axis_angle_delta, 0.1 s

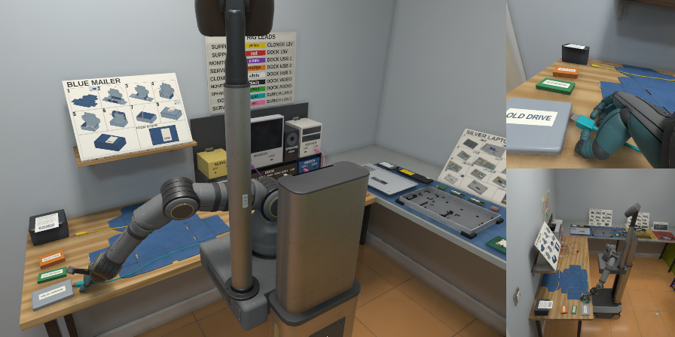R 339 527 -5, 18 55 -81, 95 -31 0, 13, tips 14 21 90, 14 57 91, 5 37 62. Base. Camera -638 450 753, 80 -45 -40, -49 -87 -1

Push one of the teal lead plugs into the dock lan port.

position: 0.0 0.0 -0.4; rotation: -0.82 0.49 0.30 0.1; gripper: 1.2; thumb: 0.0 0.2 0.1; index: 0.0 -0.2 0.1; middle: 0.0 0.0 -0.1
base: 0.0 0.0 0.0
